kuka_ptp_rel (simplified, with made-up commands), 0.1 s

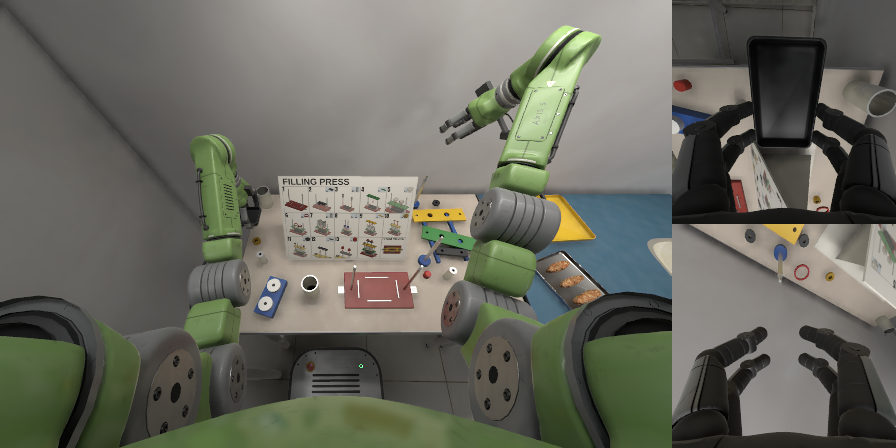R joints 23 38 64 24 156 133 -1, 678 -341 1203, 43 25 -87, -50 87 0, 35, tips 18 -26 146, 18 25 147, -18 25 147, -18 -25 147. L joints 11 4 63 50 112 157 -80, 546 285 990, 2 0 -100, 100 -2 2, 64, tips 18 40 146, 18 -39 146, -18 -40 146, -18 40 146. Torso joints 750. Base. Camera 104 0 1585, 56 0 -83, -1 -100 0

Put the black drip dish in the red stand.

R: GRIP(35.7)
L: PTP_REL {A1 0.13, A2 -0.40, A3 0.56, A4 -0.08, A5 -0.24, A6 0.27, A7 -0.37}
L: GRIP(48.7)
